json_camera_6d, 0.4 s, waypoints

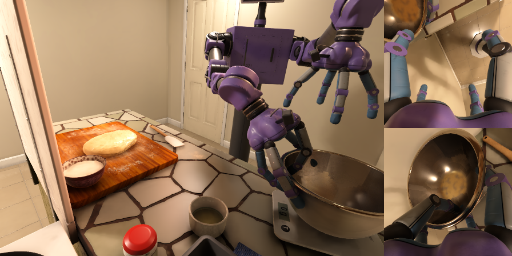R 269 112 475, 57 81 -14, -56 51 65, 20, tips 0 25 146, 94 4 183, 1 65 180, -94 5 183. L 405 -62 603, -5 93 37, -92 -18 34, 195, tips 0 110 179, 110 0 179, 0 -110 179, -110 0 179. Camera 384, 5 -93 -37
{"right": {"position": [0.269, 0.112, 0.475], "rotation": [-0.600, 0.290, -0.745, -0.564, 0.507, 0.652], "gripper": 0.020, "thumb": [0.000, 0.025, 0.146], "index": [0.094, 0.004, 0.183], "middle": [0.001, 0.065, 0.180], "ring": [-0.094, 0.005, 0.183]}, "left": {"position": [0.405, -0.062, 0.603], "rotation": [-0.380, 0.326, -0.866, -0.924, -0.180, 0.338], "gripper": 0.195, "thumb": [0.000, 0.110, 0.179], "index": [0.110, 0.000, 0.179], "middle": [0.000, -0.110, 0.179], "ring": [-0.110, 0.000, 0.179]}}

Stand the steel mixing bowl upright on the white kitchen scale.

{"right": {"position": [0.271, 0.124, 0.477], "rotation": [-0.602, 0.285, -0.746, -0.562, 0.512, 0.649], "gripper": 0.006, "thumb": [0.000, 0.038, 0.120], "index": [0.076, -0.004, 0.186], "middle": [0.002, 0.056, 0.179], "ring": [-0.075, -0.004, 0.186]}, "left": {"position": [0.404, -0.062, 0.603], "rotation": [-0.380, 0.326, -0.866, -0.924, -0.180, 0.337], "gripper": 0.195, "thumb": [0.000, 0.110, 0.179], "index": [0.110, 0.000, 0.179], "middle": [0.000, -0.110, 0.179], "ring": [-0.110, 0.000, 0.179]}}
